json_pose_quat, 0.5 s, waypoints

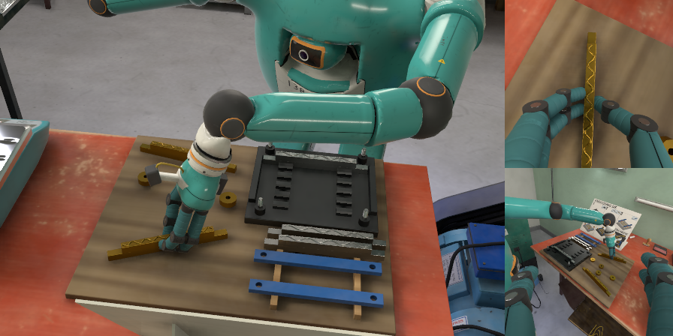R 247 -266 317, 63 71 -32, 78 -58 23, 126, tips 0 -75 146, 12 74 147, -12 74 147. L 654 -79 34, 24 -31 -92, -78 -62 0, 7, tips 0 12 145, 12 -11 146, -12 -11 146. Base. Camera 1238 272 725, -73 -27 -63, -38 93 3
{"right": {"position": [0.247, -0.266, 0.317], "rotation": [0.171, -0.695, -0.423, -0.556], "gripper": 0.126, "thumb": [0.000, -0.075, 0.146], "index": [0.012, 0.074, 0.147], "middle": [-0.012, 0.074, 0.147]}, "left": {"position": [0.654, -0.079, 0.034], "rotation": [0.090, 0.882, -0.425, 0.181], "gripper": 0.007, "thumb": [0.000, 0.012, 0.145], "index": [0.012, -0.011, 0.146], "middle": [-0.012, -0.011, 0.146]}, "base": [0.000, 0.000, 0.000]}

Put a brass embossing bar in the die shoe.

{"left": {"position": [0.654, -0.079, 0.074], "rotation": [0.092, 0.882, -0.428, 0.176], "gripper": 0.000, "thumb": [0.000, -0.013, 0.131], "index": [0.012, 0.007, 0.138], "middle": [-0.012, 0.008, 0.138]}, "base": [-0.001, 0.000, 0.000]}
